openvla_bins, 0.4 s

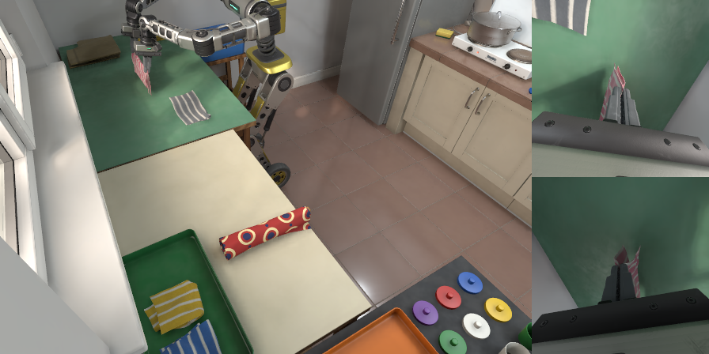R -661 -636 1701, -24 77 59, 83 -15 53, 2. L -550 -498 1572, -24 77 59, -83 15 -54, 3. Base. Camera 919, 0 -70 -72

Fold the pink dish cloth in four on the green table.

130 134 136 117 115 140 0 129 134 136 117 117 139 13 128 128 128
